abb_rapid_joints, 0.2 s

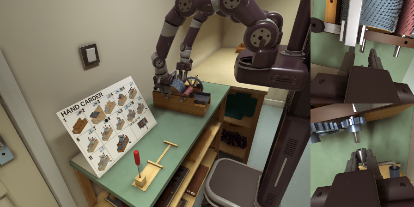R joints -4 70 -6 91 33 29 -120, 510 -96 111, -2 26 -97, 100 9 1, 21. L joints 8 42 37 76 37 32 -124, 481 174 139, 3 -31 -95, -100 -10 0, 32. Torso joints 821. Base. Camera -5 954 581, 52 -71 -48, -83 -56 -7
T_ROB_R: MoveAbsJ [-4.4,69.6,-5.7,91.0,32.7,28.8,-120.3], vmax, fine, tool0;
T_ROB_R: g_MoveTo 21.2;
T_ROB_L: MoveAbsJ [7.5,41.5,36.9,75.9,36.6,31.7,-124.4], vmax, fine, tool0;
T_ROB_L: g_MoveTo 32.4;
Set_torso [820.8];
Set_base [0.0,0.0,0.0];

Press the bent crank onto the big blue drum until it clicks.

T_ROB_R: MoveAbsJ [-4.3,69.8,-5.8,90.7,32.3,29.1,-120.5], vmax, fine, tool0;
T_ROB_R: g_MoveTo 0.4;
Set_base [0.0,-0.1,0.0];
